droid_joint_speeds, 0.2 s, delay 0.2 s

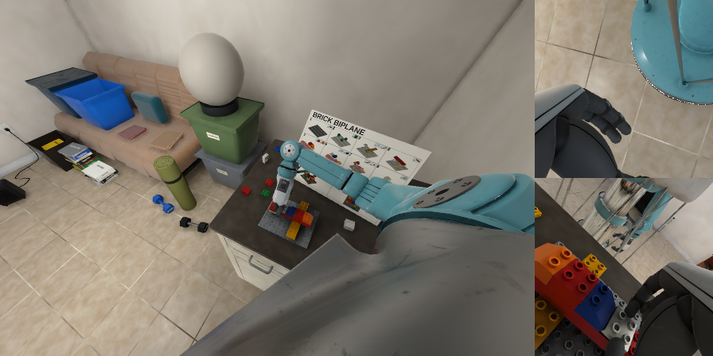R joints 22 39 -22 87 79 -101 -101, 348 -287 960, 0 0 -100, -50 87 0, 16, tips 18 25 107, 17 67 108, 7 44 63. L joints -17 5 -4 29 0 -17 5, -75 280 593, -69 6 -72, -73 -3 69, 52, tips 15 -13 124, 21 -80 125, 4 -80 125. Torso joints 479. Base. Head -34 49. Camera 89 -44 1534, 54 -37 -75, -57 -82 0

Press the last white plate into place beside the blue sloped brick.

[0.01, 0.23, -0.29, 0.43, 0.04, 0.25, 0.34, 0.73, -0.010, -0.023, 0.000, -0.005, 0.027, 0.000, -0.001, -0.003, 0.019, -0.03, 0.00, 0.00, 0.05, 0.01, -0.02, 0.00, 0.46, 0.000, 0.000, 0.000, 0.000, 0.000, 0.000, 0.000, 0.000, 0.000, -0.003, 0.000, 0.000, 0.00, 0.00, 0.00]
